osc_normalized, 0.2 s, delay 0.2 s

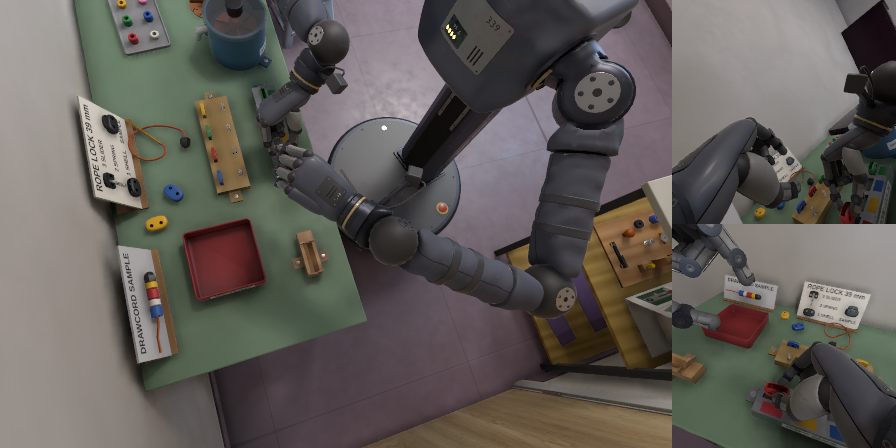R 499 -35 61, 16 47 -87, 95 -30 1, 2, tips 14 36 124, 16 59 125, 7 45 62, -10 43 56, -22 42 51. L 530 32 181, 11 -73 -67, -39 59 -71, 24, tips 15 -20 125, 15 -74 126, 7 -44 74, -10 -40 66, -22 -39 59. Base. Camera 708 272 812, -28 -16 -95, -82 55 15

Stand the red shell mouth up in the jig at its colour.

[0.000, -0.002, -0.035, -0.003, -0.010, -0.011, 1.00, 0.000, 0.000, 0.000, 0.000, 0.000, 0.000, 0.000, 0.000, 0.000, 0.000, 0.000, 0.000, 0.000, 0.000, 0.000, 0.000, 0.000, 0.000, 0.000, 0.000, 0.000, 0.51, 0.000, 0.000, 0.000, 0.000, 0.000, 0.000, 0.000, 0.000, 0.000, 0.000, 0.000, 0.000, 0.000, 0.000, 0.000, 0.000, 0.000, 0.000]
